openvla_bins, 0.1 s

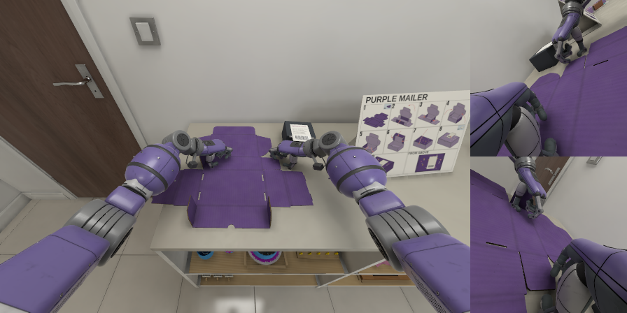R 180 26 702, -19 58 79, -79 -57 23, 18, tips 17 24 106, 17 70 107, 6 44 74, -10 40 66. L -54 22 702, 19 58 79, -80 56 -21, 18, tips 16 -23 106, 17 -70 108, 6 -43 74, -10 -40 66. Base. Head 0 46. Camera 523, 0 -70 -72

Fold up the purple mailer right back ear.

124 128 128 128 128 128 50 128 128 128 128 128 128 128 128 128 128 128 128 128 128 128 128 128 128 48 128 128 128 128 128 128 128 128 128 128 128 128 128 128 128 128 128
